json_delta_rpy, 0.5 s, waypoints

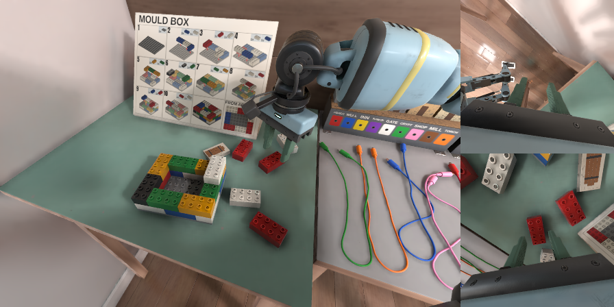R 534 -190 50, 2 2 -100, 89 45 3, 45. L 378 400 151, 0 0 -100, 100 -5 0, 41. Base. Head -11 44. Camera 223 -16 369, 70 -14 -70, -20 -98 0

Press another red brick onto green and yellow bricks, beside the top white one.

{"right": {"position": {"x": -1.1, "y": 3.3, "z": -1.2}, "rotation": {"roll": -1.3, "pitch": 1.6, "yaw": 0.0}}, "left": {"position": {"x": -0.1, "y": 0.0, "z": 0.1}}}
